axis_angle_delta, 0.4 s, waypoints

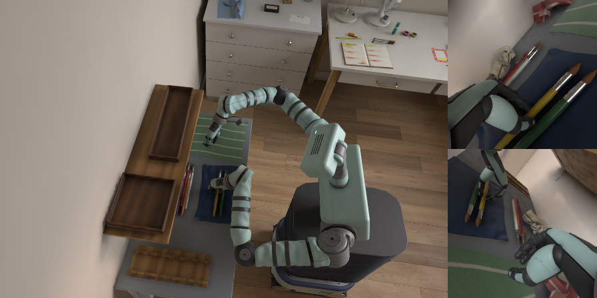R 631 -221 868, 4 5 -100, 59 81 7, 16, tips 13 25 104, 18 53 105, 4 54 106. L 579 -16 815, 0 0 -100, -100 2 0, 8, tips 13 -28 105, 18 -48 106, 3 -48 106. Base. Camera 523 629 2111, 3 -55 -83, -99 -12 4

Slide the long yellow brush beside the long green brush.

right position: 0.0 0.0 0.0; gripper: 1.6; thumb: 0.0 0.0 0.0; index: 0.0 0.0 0.0; middle: 0.0 0.0 0.0
left position: 0.0 0.0 0.0; rotation: 0.01 0.59 0.81 0.1; gripper: 1.3; thumb: 0.0 0.3 0.0; index: 0.0 -0.3 0.0; middle: 0.0 -0.3 0.0
base: 0.0 0.0 0.0
